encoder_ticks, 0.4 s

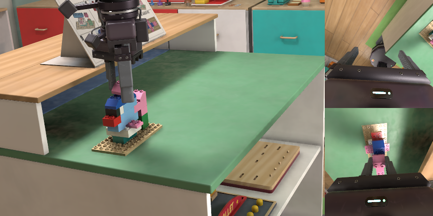R joints 98 -7 -122 47 -74 21 71, 599 -32 147, 7 -13 -99, 96 -27 10, 31. L joints 126 46 -128 98 -76 22 151, 492 283 246, 0 0 -100, 26 -97 1, 110. Torso joints 716. Base. Camera 241 1167 519, 20 -92 -33, -98 -18 -8
3167,1967,655,2580,1202,2292,2857,31,3477,2575,594,3158,1178,2302,3764,110,716,0,0,2048

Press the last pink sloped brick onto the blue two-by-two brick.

3162,1971,655,2580,1206,2291,2855,0,3477,2575,594,3158,1178,2302,3764,110,716,0,0,2048
